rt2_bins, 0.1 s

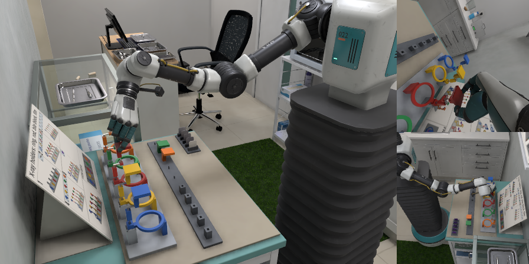R 674 -259 200, 47 -3 -88, 16 98 6, 20, tips 16 22 124, 16 70 125, 7 45 63, -10 43 56, -22 42 51. Base. Camera 916 563 686, -46 -75 -48, -85 53 -1

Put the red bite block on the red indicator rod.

0 127 128 125 127 127 129 242 128 128 128 128 128 128 128 128 128 128 128 128 128 128 128 128 128 128
